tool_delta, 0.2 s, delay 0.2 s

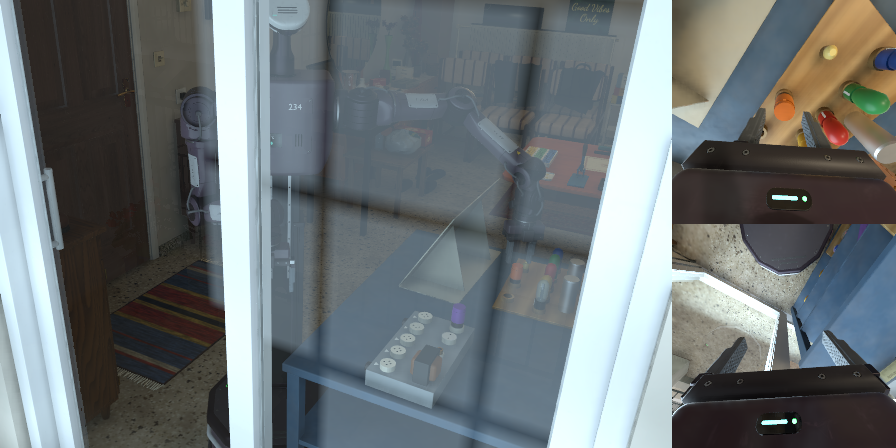R -149 834 1468, 0 100 0, 99 0 11, 110. L 585 860 1733, 0 100 0, 100 0 8, 52. Base. Camera 961, 1 40 91, 100 -3 0

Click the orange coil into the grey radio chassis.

R500500500500500500500 L500501527 B500500500
